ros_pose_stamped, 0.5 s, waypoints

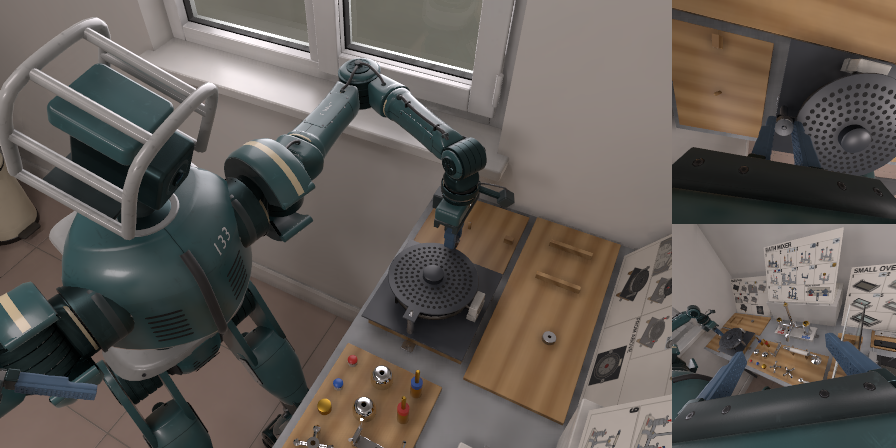R 315 -243 458, 56 68 -47, 73 -67 -10, 110. L 265 478 121, 0 0 -100, 24 -97 0, 24. Base. Camera 665 -185 994, -51 45 -74, 71 71 -6
right_pose: {position: {x: 0.3154, y: -0.2433, z: 0.4581}, orientation: {x: -0.794, y: -0.322, z: -0.454, w: 0.245}}
right_gripper: {position: 0.1100}
left_pose: {position: {x: 0.2646, y: 0.4781, z: 0.1211}, orientation: {x: -0.993, y: -0.118, z: -0.001, w: 0.001}}
left_gripper: {position: 0.0238}
base: {forward: 0.0000, left: 0.0000, turn_left: 0.000}

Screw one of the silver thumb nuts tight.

right_pose: {position: {x: 0.3155, y: -0.2436, z: 0.4578}, orientation: {x: -0.794, y: -0.321, z: -0.454, w: 0.245}}
left_pose: {position: {x: 0.2648, y: 0.4776, z: 0.1211}, orientation: {x: -0.994, y: -0.112, z: -0.001, w: 0.002}}
left_gripper: {position: 0.0408}
